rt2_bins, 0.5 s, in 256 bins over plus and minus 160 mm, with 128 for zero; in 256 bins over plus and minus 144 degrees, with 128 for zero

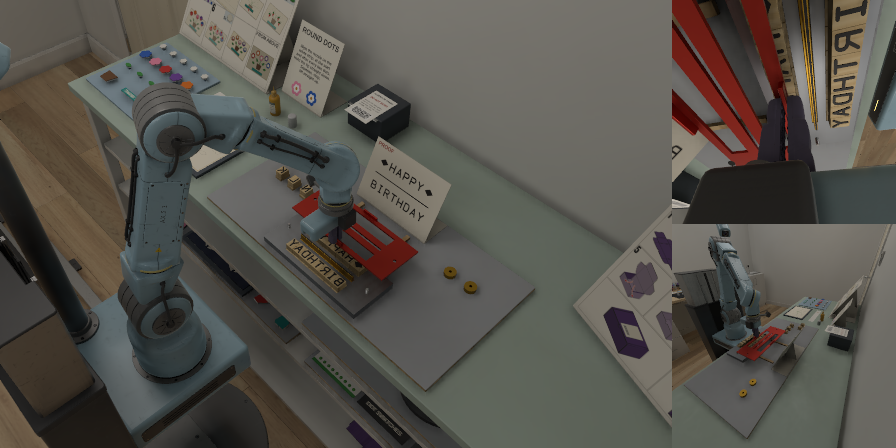R 415 -130 78, 0 0 -100, -100 0 0, 3. Camera -190 -774 1087, 46 49 -74, 73 -68 0

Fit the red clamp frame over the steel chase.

0 74 128 121 128 128 128 255
